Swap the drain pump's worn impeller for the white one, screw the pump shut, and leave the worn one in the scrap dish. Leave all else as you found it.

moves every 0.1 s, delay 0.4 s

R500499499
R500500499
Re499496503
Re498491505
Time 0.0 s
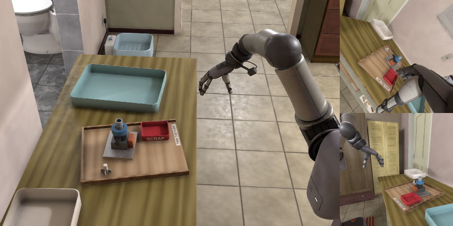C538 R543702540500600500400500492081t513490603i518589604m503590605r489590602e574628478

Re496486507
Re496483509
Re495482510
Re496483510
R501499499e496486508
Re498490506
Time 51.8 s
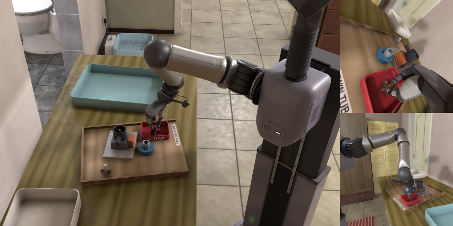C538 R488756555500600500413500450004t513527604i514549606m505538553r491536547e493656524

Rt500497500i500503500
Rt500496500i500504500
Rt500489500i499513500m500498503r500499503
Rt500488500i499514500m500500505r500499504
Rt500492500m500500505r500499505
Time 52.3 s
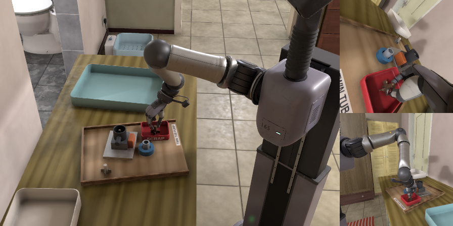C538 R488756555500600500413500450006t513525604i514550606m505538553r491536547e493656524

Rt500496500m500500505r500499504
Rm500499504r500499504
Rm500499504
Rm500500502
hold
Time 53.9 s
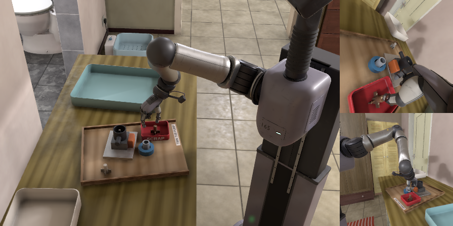C538 R483746549500600500413500451027t513512604i513566606m505537562r491534555e497649513

R455499441500502500500
R455500441
R457502444500502500500
R462506450
R473513464
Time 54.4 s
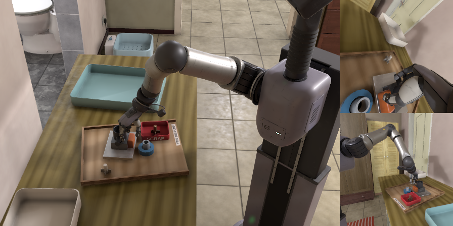C538 R464745526500600500412500452027t513512604i513566606m505537562r491534555e503644498

R484517478
R493514490
R498508496
hold
hold
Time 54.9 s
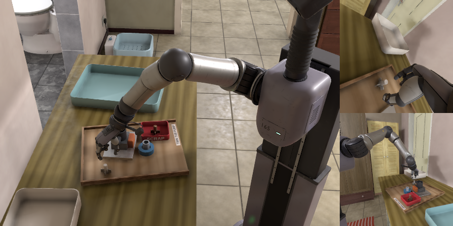C538 R448747505501600501411501454027t513512604i513566606m505537562r491534555e506646490

hold
hold
hold
hold
R501504501t500505500i500495500
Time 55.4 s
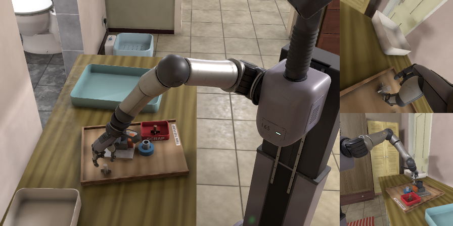C538 R446751502501600500411501455027t513512604i513566606m505537562r491534555e504650490

R501510502e497511497
R501514502t500505500i500494500
R501514502t500504500i500494500
R501510501t500504500i500494500
Rt500504500i500494500
Rt500504500i500494500
Rt499505500i500493500
Rt500505500i501493500
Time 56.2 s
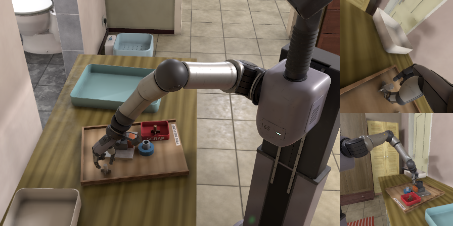C538 R446755503501600500411501454018t513517605i513560606m505537562r491534555e503654489

Rt500505500i501493500
Rt500505500i501493499
Rt500503499i500495498
R501499500t500507498i501492497m500500499r500500499
Rt501512496i502489495m500500497r500500497
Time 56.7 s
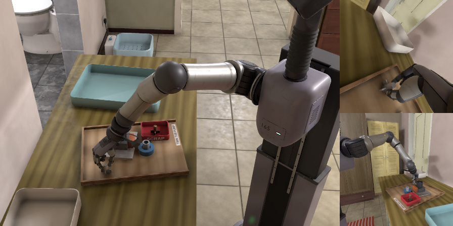C538 R446757503500600500411501454007t513524605i513550606m505537562r491534555e503655489

Rt501513496i502489496
Rm500500497r500500498
Rt501511497m500500497r500500498
Ri502488495r500500498
hold
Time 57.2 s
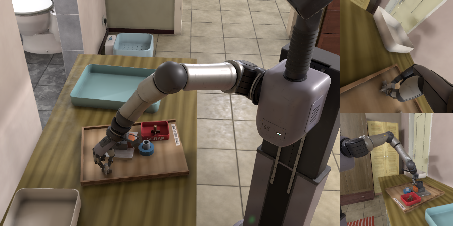C538 R446757503500600500411501454004t512525605i513547606m505537561r491534554e503655489

Rm500500497r500501498
R501495500
R501488500
R501476500t502511497i502489496m500501498r500501498
R501464500
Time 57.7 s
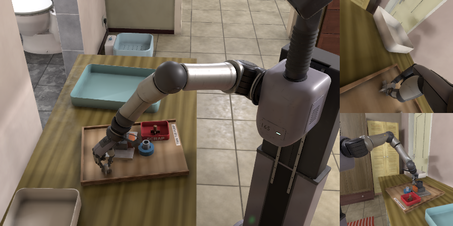C538 R446757503500600500411501454004t512526604i514547605m506537557r491534551e503655489

R502453502
R503445505
R506447516
R511457532
R515472547
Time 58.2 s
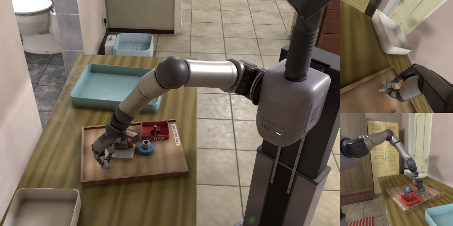C538 R446751503500600500411500454004t513526604i514547605m506538553r491535548e504650489

R517486557e495490526
R518494561
R519499561500500500500
R517503553
R513510538
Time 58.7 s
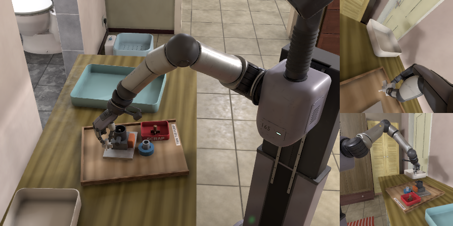C538 R448732511500600500411500454004t513526604i514547605m506538553r491536548e510635495

R508512522
R504509510
R502504503
hold
hold
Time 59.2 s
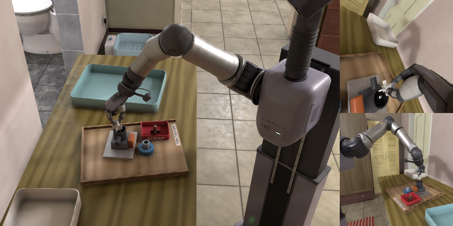C538 R454732534500600500411500454004t513526604i514547605m506538553r491536548e506635507

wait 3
R501500500500501500500
R501502501500503500500
R501503501
R501504500
R501504500
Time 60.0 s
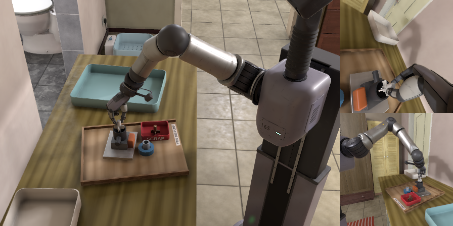C538 R455734537500600500411500455004t513526604i514547605m506538553r491536548e504637509

R501504500
R501503500
R501502500
R501502499
R501502499
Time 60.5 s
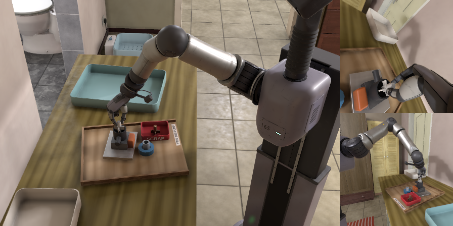C538 R455736537500600500410500457004t513526604i514547605m506538553r491536548e504637509

R501502499
hold
hold
hold
Rt502514495i502486495
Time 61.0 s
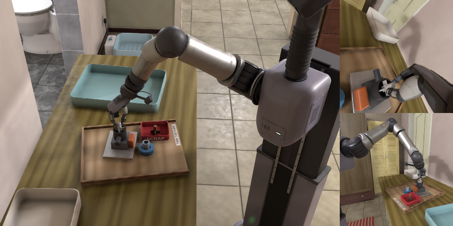C538 R455737537500600500410500457004t513526604i514547605m506538553r491536548e503638509

Rt503523491i504478490
Rt504527488i505474486
R501501500t504527488i506473485
R501502500r500501499
R501504500i506473485
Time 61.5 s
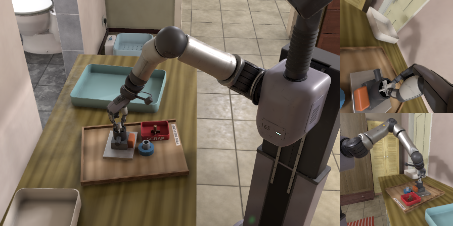C538 R455737537500600500410500457004t513526604i514547606m506538553r491536548e503638509

R501505499
R501505499
hold
hold
hold
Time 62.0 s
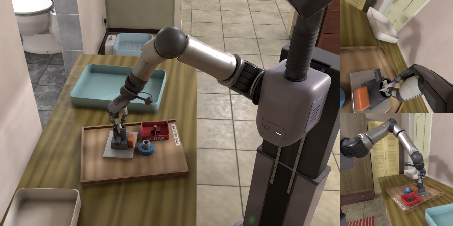C538 R455738537500600500410500457003t513527604i513547606m506538553r491536547e502639510

R500501500
hold
hold
R502502500t504529487i506471484
R503503500t504529486i506471483
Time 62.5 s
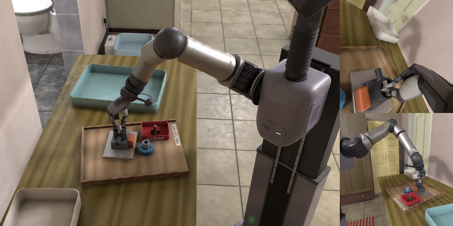C538 R455739537500600500410500457003t513527604i513547606m506538553r491536547e502639510

R504504500
R504505500i506470483
R503505500
R502505500
R502504500
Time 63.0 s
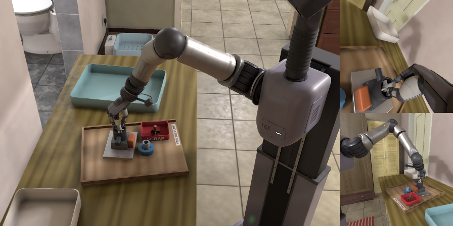C538 R455740537500600500410500457003t513527604i514547606m506538553r491536547e502640510

R502504500
hold
hold
R502502500
R502500500
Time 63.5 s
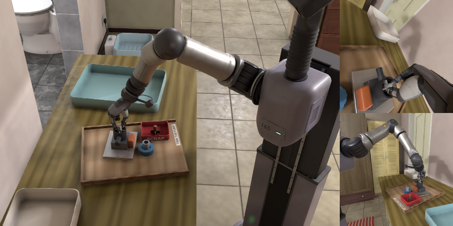C538 R456741537500600500410500457002t513528604i514547606m506538553r491536547e501640510

R502499500
R502498500
R502498500
hold
hold
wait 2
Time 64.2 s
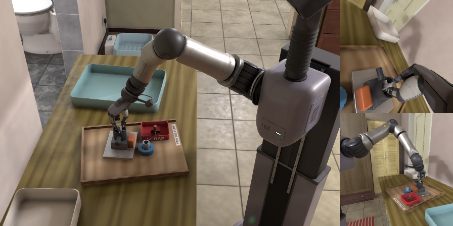C538 R456740537500600500410500457002t513528604i514547606m506538553r491536547e502640510

hold
Rt502515495i503483493
R502498500t501500500i500499500
Rt500499500i500501500
Rt500498500i500502500
Rt500497499i500503499
Rt500493500i499509499m500500502r500499502
Rt500485500i500518498m500501503r500499504
Rt500486501i500517500m500500504r500499504
Rt500491501i500510500m500500505r500499505
Rt500497500i500503500r500499504
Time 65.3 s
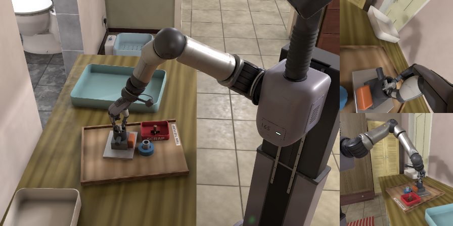C538 R456740537500600500410500457007t512525604i513551606m506538553r491536547e502640510

Rm500499504r500499504
Ri500499500m500499503
hold
hold
R502493499
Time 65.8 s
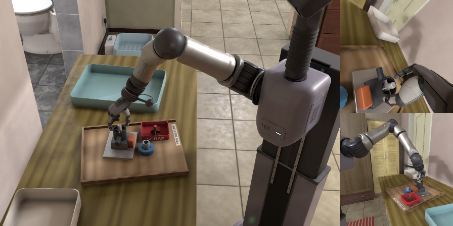C538 R456740537500600500410500457031t512510605i513569605m506538559r491535553e502640510

R503483499
R514476496
R533476490
R551485485
R561498482
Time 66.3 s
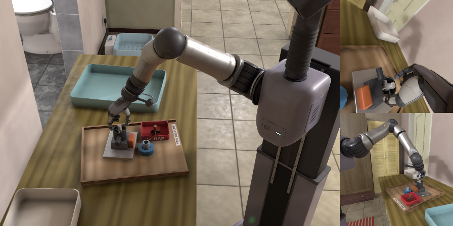C538 R456739537500600500410500457030t512510604i513568605m506537562r491534555e502639510

R557516484
R543534488
R526543493
R513541497
R506530498
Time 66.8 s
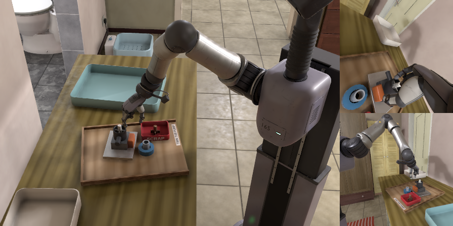C538 R469733534500600500410500457030t512510604i513568605m506537562r491534555e509632505

R503517499
hold
hold
hold
hold
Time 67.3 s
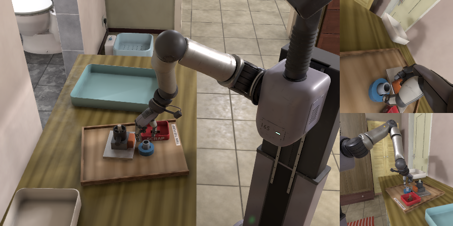C538 R481747531500600500410500457030t512510604i513568605m506537562r491534555e503640506

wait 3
R501505499t500505500i500495500
R500510499
R500514500t500505500i500495500
R499514500t500504500i500495500
R500510500t500504500i500495500
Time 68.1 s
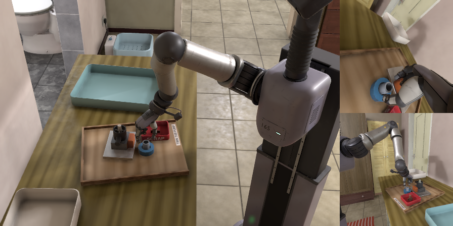C538 R481749531500600500410500457029t512510604i513568605m506537562r491534555e501641507

Rt500504500i500495500
Rt500504500i500495500
Rt500504500i500495500
Rt500504500i500495500
Rt500501500i500498500
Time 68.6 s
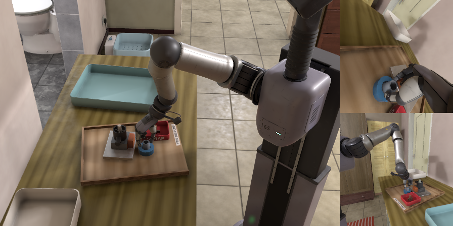C538 R480754531500600500410500457018t513518604i513560605m506537562r491534555e499646508

Rt501505499i501494498m500500499r500500499
Rt501508498i501491497m500500497r500500497
hold
Rt501509498i501492498m500500497r500500498
Rm500500497r500500498
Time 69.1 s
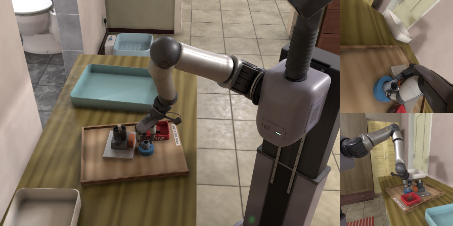C538 R480755531500600500410500457014t513520605i513556606m506537562r491534555e499646509

R501498499r500500498
R501493499t500509498m500500497r500500498
R501486499
R501475500m500500498r500501498
R501464499t501509498m500500498r500501498
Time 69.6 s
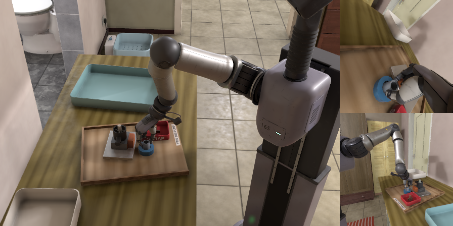C538 R480755531500600500410500457012t513521604i513554605m506537557r491534552e499646509

R501451500
R499442500e537458484
R492439502m500501499r500501498e540460485
R481443505
R465459510
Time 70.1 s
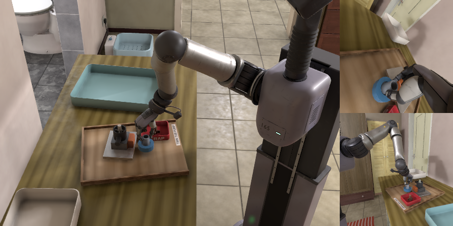C538 R480746531500600500410500457012t512521604i513555605m506537554r491535549e502640507

R450477514
R444493515
R447502514
R463509509
R480512505
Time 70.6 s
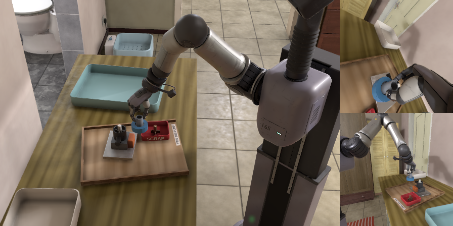C538 R473725532500600500410500457013t512521604i513555605m506538553r491536547e516626502

R493510501
hold
hold
hold
hold
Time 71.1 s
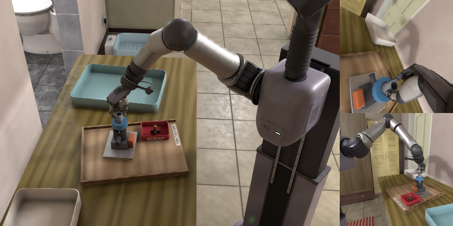C538 R456727537501600500410501457013t512521604i513555605m506538553r491536547e509631507

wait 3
R501500500
R500502500
R500505500
R501508500
R501510500
R501511499
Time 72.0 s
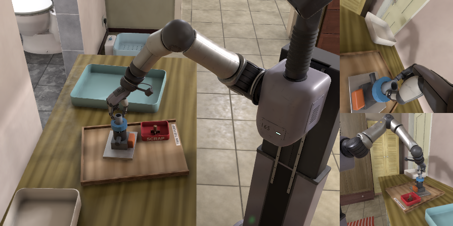C538 R456728537500600500410500457013t512521604i513555605m506538553r491536547e508632508

R501511499
R501510499
R501507500
hold
hold
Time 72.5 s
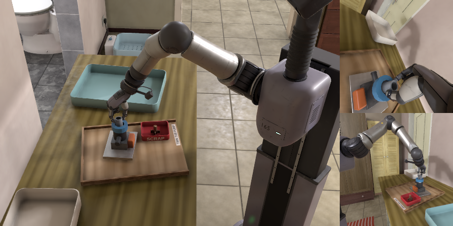C538 R456732537500600500410500457013t512521604i513555605m506538553r491536547e506634509

hold
Rt501504499i500496499
Rt500499500i500499500
Rt500499500i500502500
Rt500498500i500503500
R501499499t500496500i500504500
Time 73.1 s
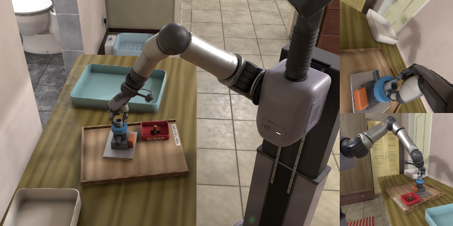C538 R456734537500600500410500457014t512520604i513555605m506538553r491536547e505636509

Rt500494500i500506500m500499502r500499502
Rt500497500i500505500m500499505r500498505
Rr500498506
Ri500502500m499500505r500499505
Rm499500505r500500504
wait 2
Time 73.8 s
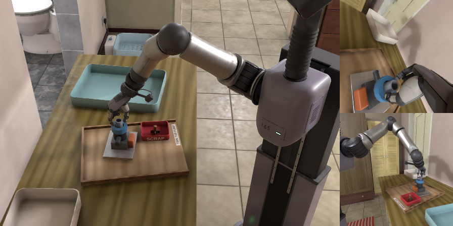C538 R456735537500600500410500457022t512515604i513562605m506537555r491535549e505636509

R501498500500490500500
R501496500500474500500
R501495500500457500500
R501494500500446500500
R501493501500440500500
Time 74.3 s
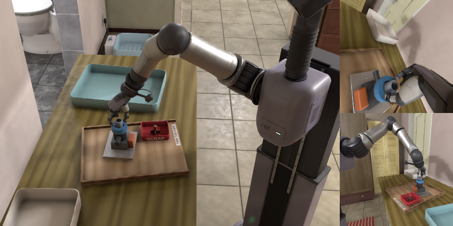C538 R456734537500600500410500457022t512515604i513564605m505537562r491534555e505636509

R502492500500437500500
R503492501500439500500
R503492500500442500500
R502494501500455499500
R501496500500472499500
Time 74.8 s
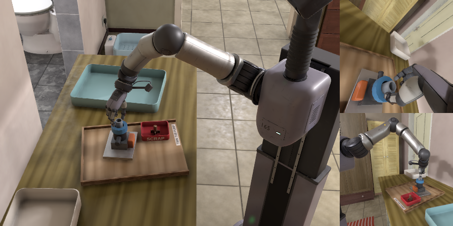C538 R455733537500600500447500415022t512515604i513564605m505537562r491534555e501640516

R501498500
hold
hold
hold
hold
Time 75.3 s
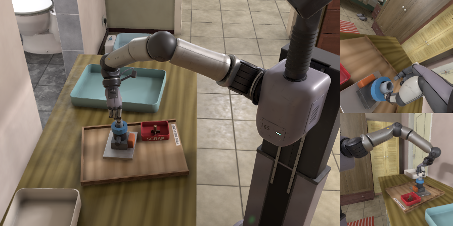C538 R456730537500600500517500402022t512515604i513564605m505537562r491534555e497648519

Rt500497501i500504501m500500504
Rt500489502i502511502m500502518
Rt500481501i505519500m499519536
Rt500479498i505518498m500546537
Rt501485497i505513497m500545523
Rm502534506
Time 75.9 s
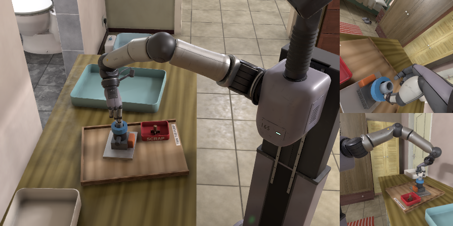C538 R456730537500600500521500402026t512513605i513567606m505536565r491534555e496648519

hold
hold
hold
hold
hold
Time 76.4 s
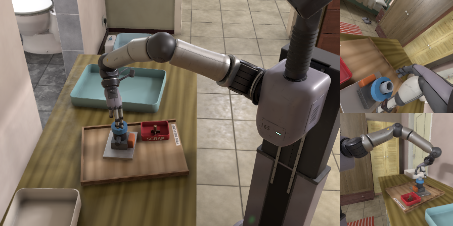C538 R456730537500600500521500402081t513491604i519588604m505583606r491534555e496648519

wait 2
R501505500t500509501i500491501m500495500
R501511500
R501517500t499508501i500493501m500495500
R501520499t499506500i500494500m500495500
R501519499t500505500i500495500m500495500
R501517499t500505500i500495500m500495500e497509507
R501511499t500505500i500495500m500495500e498505506
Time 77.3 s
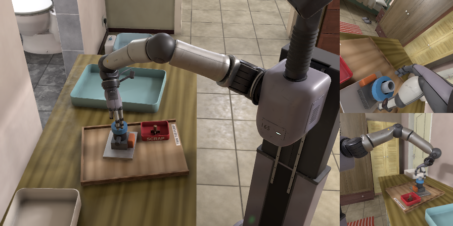C538 R456732537500600500521500402073t513497604i520581605m505585605r491534555e496649520

Rt500505500i500495500m500495500
Rt500505500i500499500m500495500
Rt500499500m500495500
R501500500t500499500m500495500
Rm500495500
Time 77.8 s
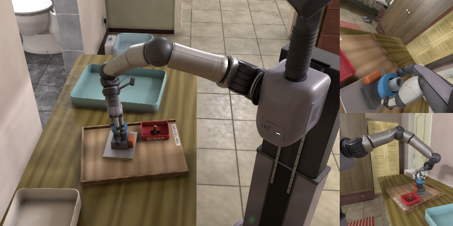C538 R456739537500600500521500402058t513504604i520573605m505577605r491534555e494653521

Rt500506500i500497500m500498500
R501500500500502500500t501515499i500493500m500495499r500500498
R501500500500511500500t501523498i499490500m500491499
R501500500500524500500t502522497i499489499m500489498r500500498
R501499499500541501500t502523497i499487499m500487498r500500498
R501499499500556501500r500500498
R501499499500565500500m500488498r500500498
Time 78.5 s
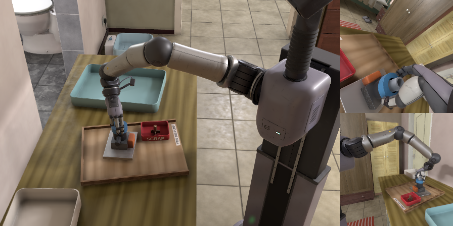C538 R456740537500600500521500402054t512506604i520573605m505572605r491534554e494653522

R501500499500569500500t503524497i499489499r500500498
R501500499500570500500e517473482
R501500499500571500500m499490498r500501498
R501500499500571500500
R501500499500571500500
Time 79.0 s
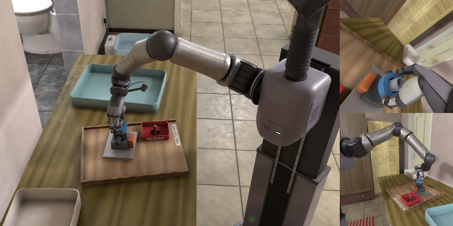C538 R456740537500600500464500407052t512506604i520571605m506571605r491534551e497646519

R501500499500571500500r500501498
R501500499500571500500
R501500499500571500500
R501500498500571500500
R500500498500571501500
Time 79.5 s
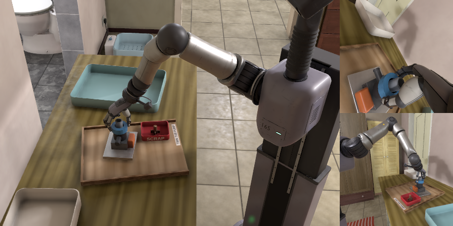C538 R456740537500600500402500480052t512506604i520571605m505570605r491535549e504637509

R500500498500571501500e501522472
R500500498500571501500
R499500498500571501500
R499500498500571500500
R499501498500571500500
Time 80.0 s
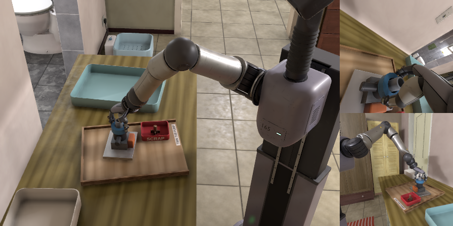C538 R456740538501600500431500572052t513506605i520571605m505570605r491536547e510639491

R499501499500571500500
R499501499500570500500
R499501499500570500500
R499500500500569499500
R499500500500560499500
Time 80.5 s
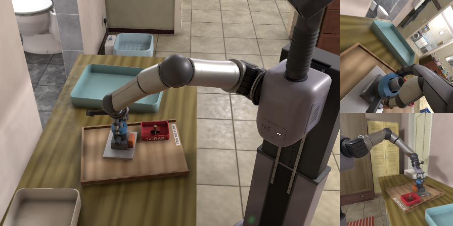C538 R456740537500600500525500597052t512506604i520571605m505570605r491536547e505650488

R499500501500547499500
R499500501500529500500
hold
hold
hold
